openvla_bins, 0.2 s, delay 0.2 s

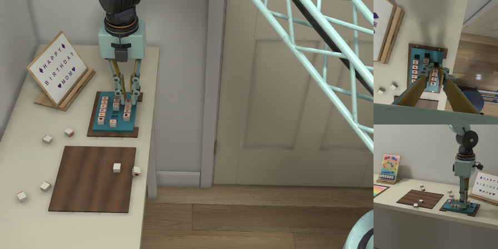R -174 -85 1489, -1 72 70, 100 2 0, 17. Base. Camera 1035, 1 -71 -70

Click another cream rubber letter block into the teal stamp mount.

128 129 128 128 128 128 13 128 128 128
